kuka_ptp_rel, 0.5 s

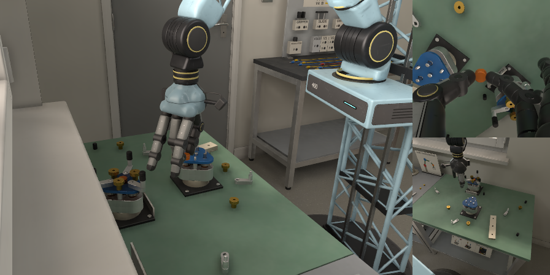R joints -10 33 11 110 -10 37 -23, 648 193 165, 0 0 -100, 65 76 0, 16, tips 0 -22 176, 30 98 175, 0 18 178, -30 105 172. Torso joints 480. Base. Camera 792 1020 562, -21 -89 -40, -98 22 2

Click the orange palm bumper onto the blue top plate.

PTP_REL {A1 6.25, A2 -3.87, A3 -1.64, A4 8.39, A5 0.94, A6 -3.84, A7 -2.27}
GRIP(1.1)
SET_index({index_x 0.0, index_y -2.1, index_z 0.3})
